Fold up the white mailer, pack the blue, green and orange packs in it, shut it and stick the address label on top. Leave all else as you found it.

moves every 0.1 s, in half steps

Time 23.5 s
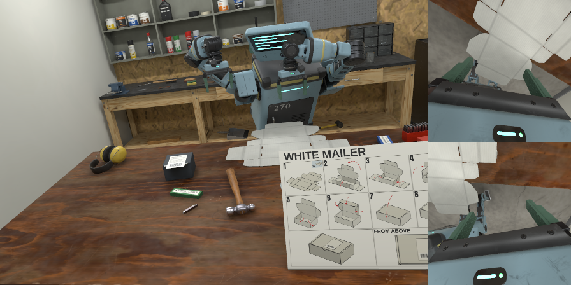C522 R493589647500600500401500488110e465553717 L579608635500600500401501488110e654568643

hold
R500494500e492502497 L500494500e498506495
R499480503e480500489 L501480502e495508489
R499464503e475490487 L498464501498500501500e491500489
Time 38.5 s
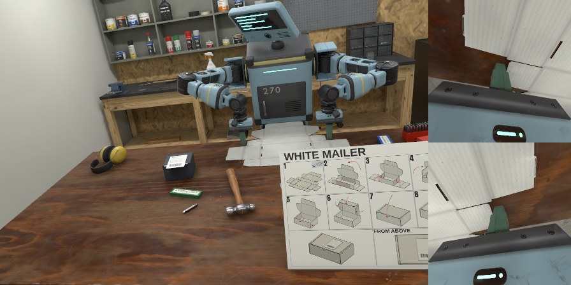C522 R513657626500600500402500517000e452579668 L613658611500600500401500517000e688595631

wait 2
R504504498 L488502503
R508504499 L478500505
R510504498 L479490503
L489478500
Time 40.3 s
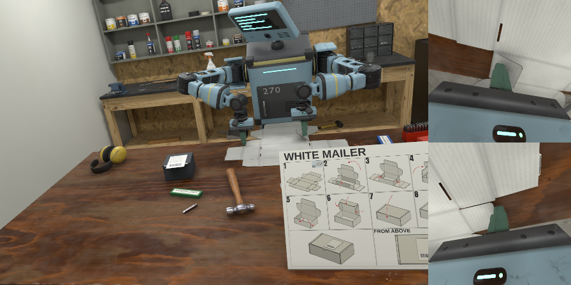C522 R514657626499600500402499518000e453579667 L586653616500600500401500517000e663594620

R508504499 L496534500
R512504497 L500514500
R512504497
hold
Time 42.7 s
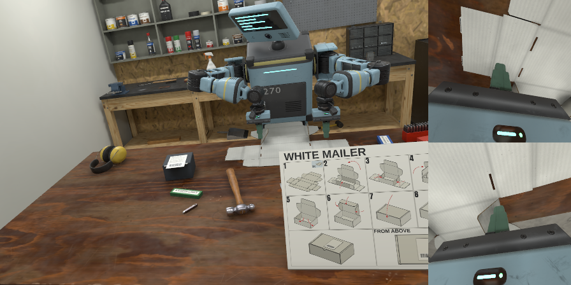C522 R535649620500600500402500517000e467575654 L603647591500600500401500517000e673591623

R397472452 L502516372e438498479
R420498424 L501516379
R444510409500500500500 L502516387
R454516398e529514472 L502524416
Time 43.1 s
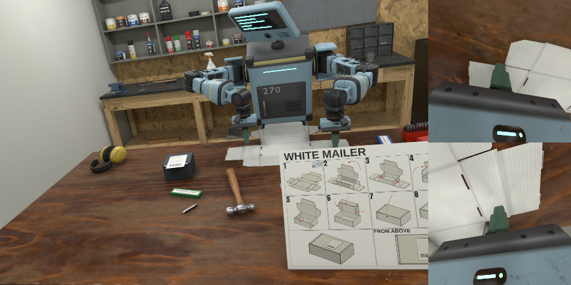C522 R516647603500600500402500517000e462576658 L604651562500600501401500517000e659591619

R452514388 L500536461
R455514389 L499540492
R459514398 L497528499
R465516406 L497518499
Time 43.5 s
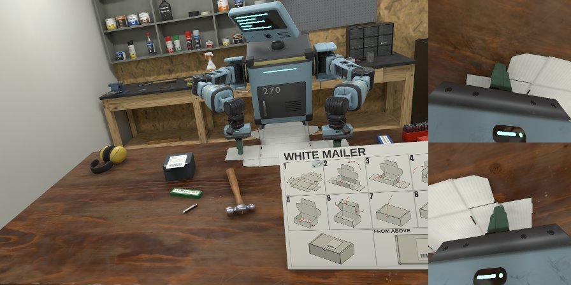C522 R506650581500600501402500517000e472580650 L604657560500600500401500517000e654595618

R477528438 L494510501
R491540475 L490504502
R500538496
R502528499
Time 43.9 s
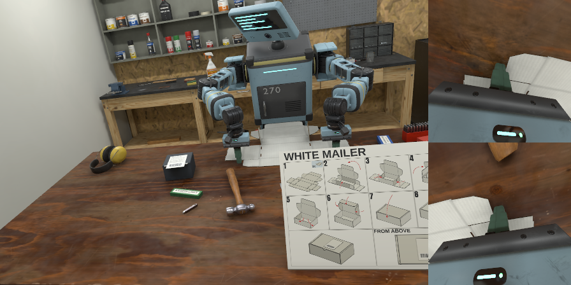C522 R504657575499600500402499517000e479586646 L603658560500600500401500517000e654595618

R510516498
R521508497
R524498496
R518486496
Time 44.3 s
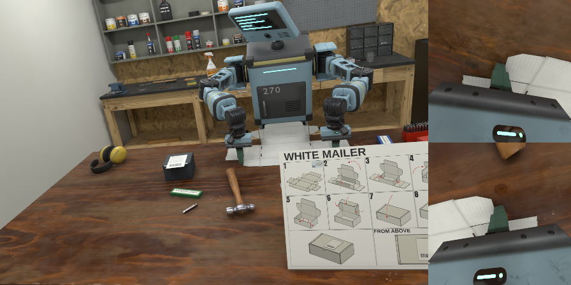C522 R507657575499600500402499518000e480586646 L603658560500600500401500517000e653595618

R514470496
R516460497
R524456496
R532456494
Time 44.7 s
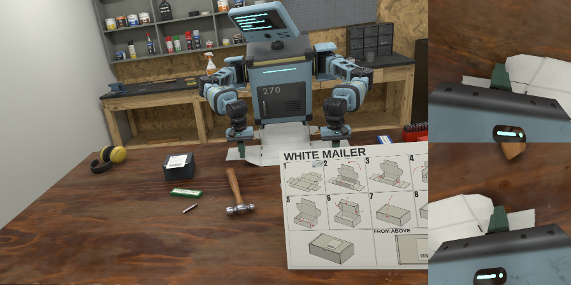C522 R509648574499600500402499518000e481583645 L603658560500600500401500517000e654595618

R546464490
R562472488
R577492486e550494480
R588518485e560506478
